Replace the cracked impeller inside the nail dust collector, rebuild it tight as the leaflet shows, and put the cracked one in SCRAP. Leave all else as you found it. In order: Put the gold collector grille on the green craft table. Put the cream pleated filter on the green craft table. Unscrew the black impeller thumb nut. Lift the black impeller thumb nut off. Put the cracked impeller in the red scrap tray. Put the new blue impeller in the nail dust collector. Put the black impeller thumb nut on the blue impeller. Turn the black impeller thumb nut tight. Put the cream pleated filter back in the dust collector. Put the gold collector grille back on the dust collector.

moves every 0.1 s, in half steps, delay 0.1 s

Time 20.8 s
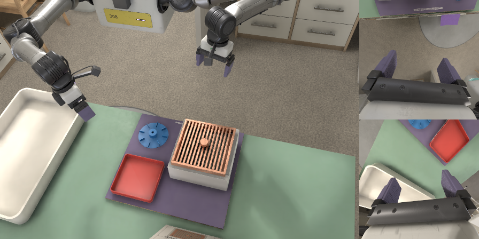C553 R408698411522598496555485418094e350676475 L513704454488599492414494551094e579664512

hold
B500503500
B500512500
B500524500
B500535500
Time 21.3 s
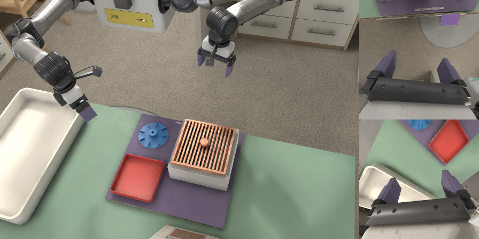C553 R410698411522598496555485418094e352676475 L515704453488599492414494551094e581664512

B500545500
B501553500
B501559500
B500563501
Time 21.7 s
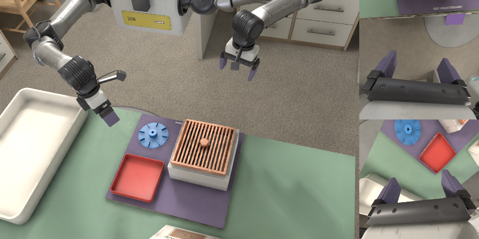C553 R431698404522598496555485418094e370676469 L536704447488599492414494551094e599664506

B500564501
B501564500
B501561500
B500556500
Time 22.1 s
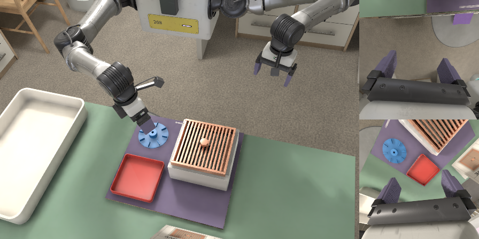C553 R459698396522597496555484418094e397676461 L564704438488599492414494551094e626664498

B500549500
B500541500
B500531500
B501519500
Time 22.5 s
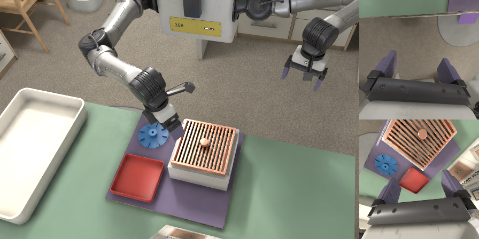C553 R479698390522597496555484418094e419676454 L584704432488599492414494550094e647664492

B500508500
hold
hold
hold
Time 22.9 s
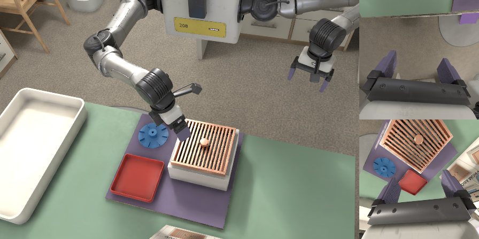C553 R481698389522598496555485418094e424676453 L586704432488599492414494550094e652664490

hold
hold
hold
hold
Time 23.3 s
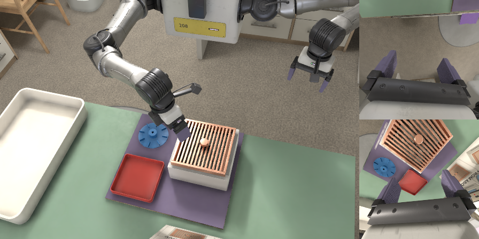C553 R481698389522598496555484418094e424676453 L586704432488599492414494550094e652664490

hold
R486504525500502500472 L478502490497498501464
R473508550500504500500 L455504479495496502500
R466508556500506500500 L445506477493496502500
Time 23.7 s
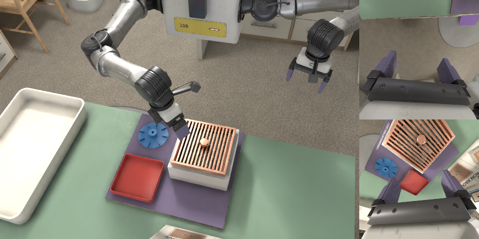C553 R480699393522598496554484417094e421676454 L584704430488599490413494550094e652667488

R470506551500506500500 L448506478493496502500e466648393
R475506550 L453504478493494502500e457612409
R472508556503504499500 L448502474494494500500e451568415
R461510571503508499500 L431506468491494501500e443544414
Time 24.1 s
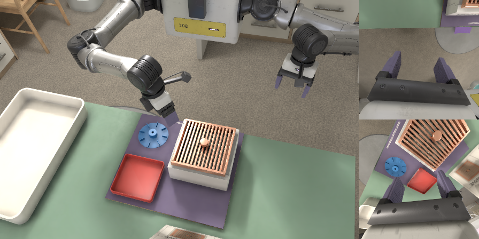C553 R474700404522597495551484416072e408679459 L572705425487598484412495546072e646694467

R450512586500510500500 L412506460489494502500e437522412
R448514594500508500500 L407508458489492502500e437504418
R447514595502508501500 L409508459488492504500e436492427
R449514594502508501500 L411506458488492504500e436488433
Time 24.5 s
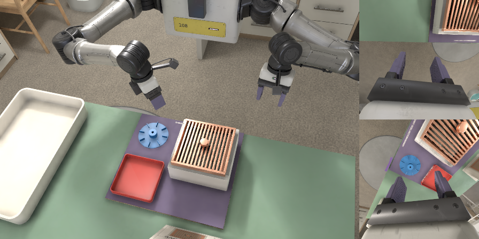C553 R463703423521597493545484412066e392682469 L553706416486596476409498542058e632699448

R454512587502508501500 L411506458488492504500e432484438
R461508569502506501500 L409506457488492504500e432492442
R473508548503504499500 L411508458488492504500e424500446
R489504524 L411508458488492504500e422494451
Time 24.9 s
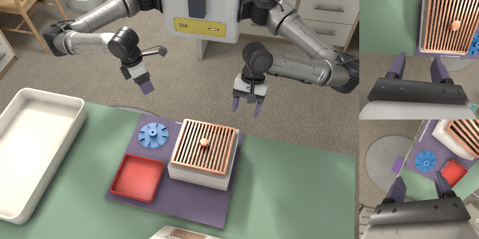C553 R454705440521598492540484410066e378685482 L533708407486593467407499536058e617697433

R498500506500502500500 L411506458488492504500e426488457
L412506456486492503500e419494461
L413510459488494504500e417506466
L418516463490494505500e426512474
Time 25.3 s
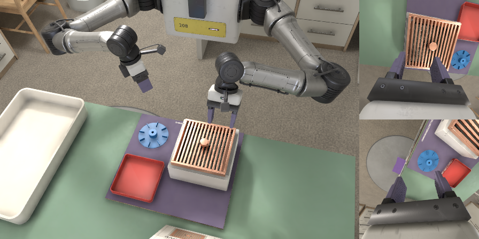C553 R453706442521598492539484409066e376685485 L514709398487589457405501531058e599695423

L435524469490494503500e442512483
R500500500 L466528483
L493528495
L504518500
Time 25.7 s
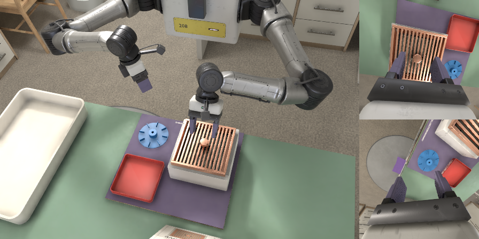C553 R453706442521598492539484409066e376685485 L502714393487587452404501528058e586697419

hold
hold
L500502500
L500502500
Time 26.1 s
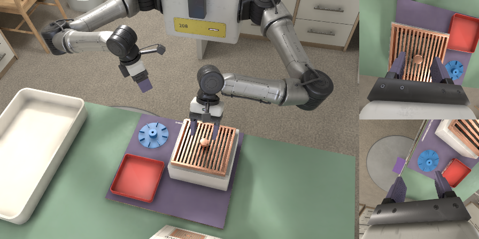C553 R453706442521598492539484409066e376685485 L502715393487587452404501528058e587699419

hold
hold
L497522497499500502492
L496544494
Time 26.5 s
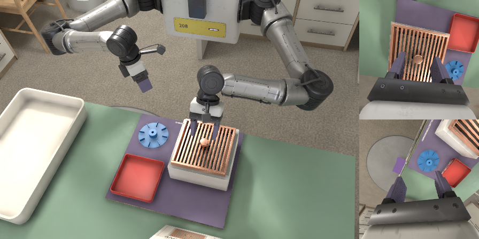C553 R453706442521598492539484409066e376685485 L502716393486586452404500528058e587699419

L498550495500498500500
L498542495
L499538497
L501530498
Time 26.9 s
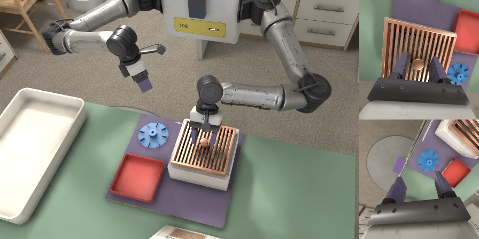C553 R453706442521598492539484409066e376685485 L502726391487586452404500527050e587704420

L500516500
L500504500
hold
L500500500500500500460
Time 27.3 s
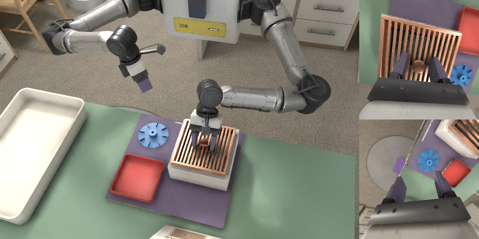C553 R453706442521598492539484409066e376685485 L502729391487586452404500527050e587706421

L500500500500500500460
L500500500500500500460
hold
L500500500500500500460
L500500500500500500465
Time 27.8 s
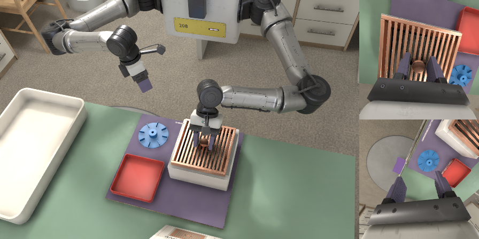C553 R453706442521598492539484409066e376685485 L502729391487586452404500527035e587706421

hold
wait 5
L502494501
L502488501
L502484501
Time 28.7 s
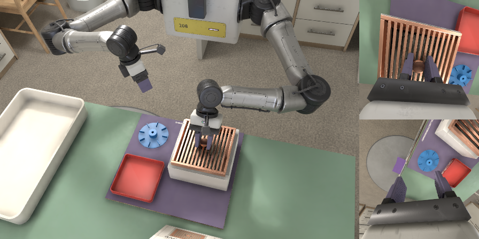C553 R453706442521598492539484409066e376685485 L501729391486586452404500527027e587706421

L500484500
L498488499
L498488499
L500492500
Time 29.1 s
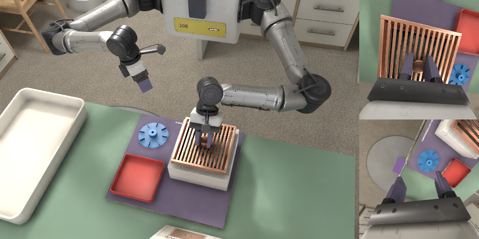C553 R453706442521598492539484409066e376685485 L502727391487586452404500527027e587705421

hold
hold
L507476494
L519456484
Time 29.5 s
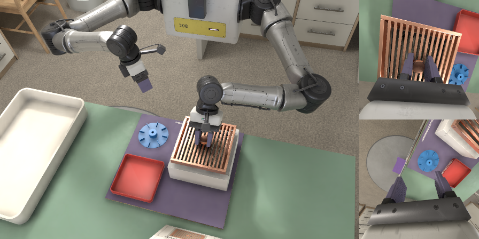C553 R453706442521598492539484409066e376685485 L502725391486586452404500527027e587704421

L543466459
L566490437
L577500431
L578500429
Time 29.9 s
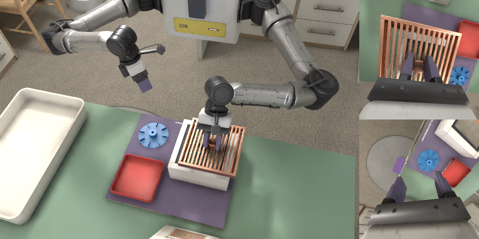C553 R453706442521598492539484409066e376685485 L510719383486587452404500527027e594701422

L576498428
L576498428
L578498429
L578500429
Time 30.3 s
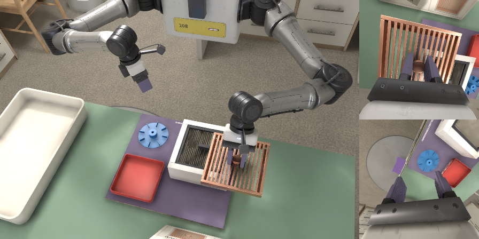C553 R453706442521598492539484409066e376685485 L527720367486587452404500527027e604700426

L578502429e524488511
L576510430
L563536440
L547566456
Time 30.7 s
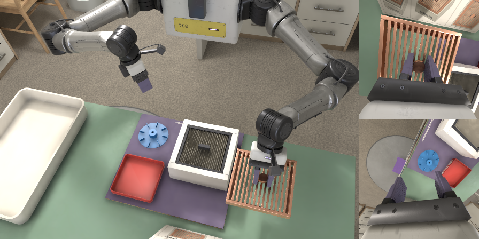C553 R453706442521598492539484409066e376685485 L545721351486587452404500527027e609698428

L526588478
L509596493
L500582500
L497558501
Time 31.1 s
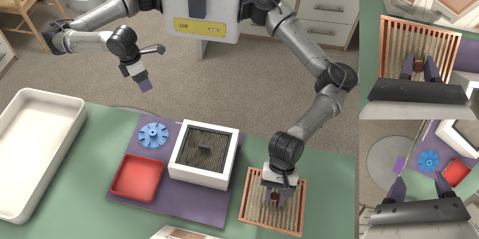C553 R453706442521598492539484409066e376685485 L552738345487586452404500527027e609705430

L497530501
L500508500
hold
hold
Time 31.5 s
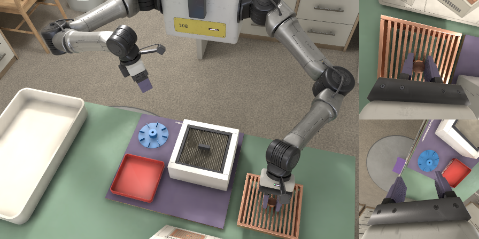C553 R453706442521598492539484409066e376685485 L551746345486586452404500527027e609708431

L500516500
L499530502
L499528502
L500518500500502500523
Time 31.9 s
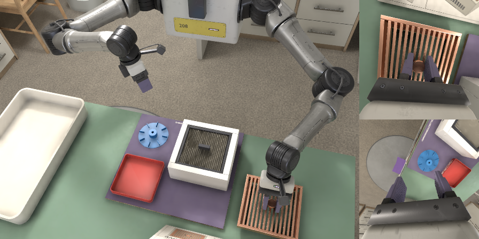C553 R453706442521598492539484409066e376685485 L551750345487587452404500527027e609710431

hold
L500504500500500500500
hold
hold
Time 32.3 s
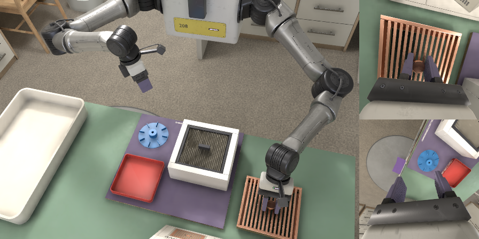C553 R453706442521598492539484409066e376685485 L551752345486586452404500528027e609710431

hold
hold
hold
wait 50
L498476499
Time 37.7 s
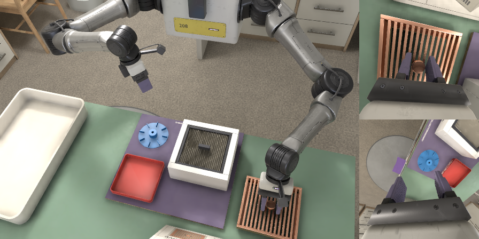C553 R453706442521598492539484409066e376685485 L551752345486586452404500527035e609710431

L498446499
L501422498
L499408502500500500516
L489404511
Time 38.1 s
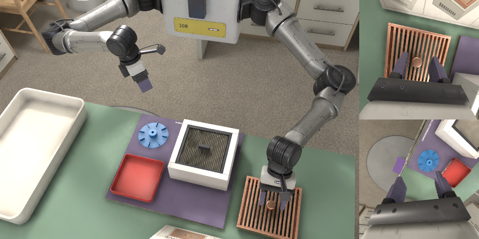C553 R453706442521598492539484409066e376685485 L551739345486586452404500527050e609707431

L474412522
L454436543
L438462558503500499500e492482493
L430484566504500500500
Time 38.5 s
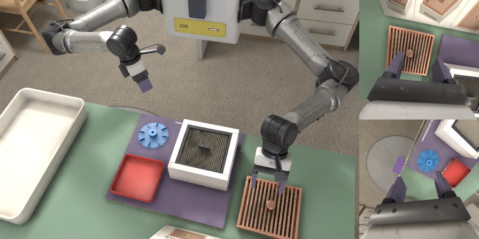C553 R453706442521598492539484409066e376685485 L544722352486586452404500527066e609700429

L428496567504500500500
L425502568
L425502568503502499500
L428502567504500500500
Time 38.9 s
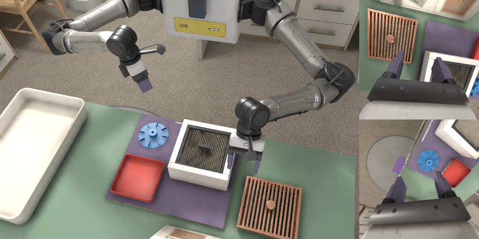C553 R453706442521598492539484409066e376685485 L528721367487588454404500527066e605699427

L427500569504500500500
L425500568
L428502567503502499500
L434508563504500500500
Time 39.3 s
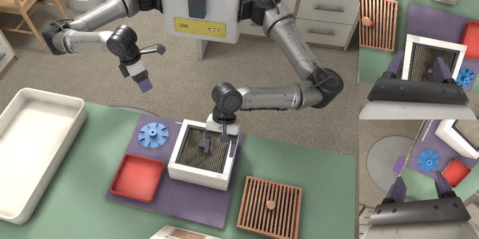C553 R453706442521598492539484409066e376685485 L512721382487589455404500528066e596701423

L441516555504500500500
L465524532
L489526511
L502518501
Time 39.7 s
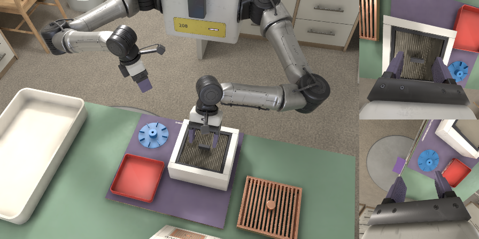C553 R453706442521598492539485409066e376685485 L501725392487590457404500528066e586704420

Le502498501
hold
hold
L500502500
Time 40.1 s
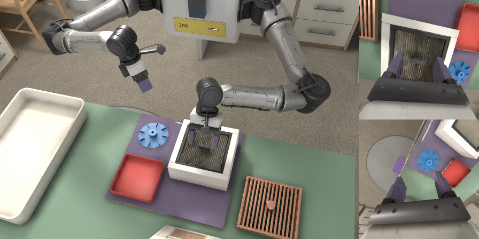C553 R453706442521598492539484409066e376685485 L502727392487590457404500528066e587704420

hold
hold
hold
L500518500500500500492
L500536500
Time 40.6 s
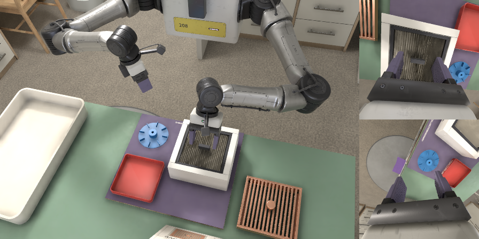C553 R453706442521598492539484409066e376685485 L502727392487590457404500528066e587704420

L500540500
L501532498
L500520500
hold
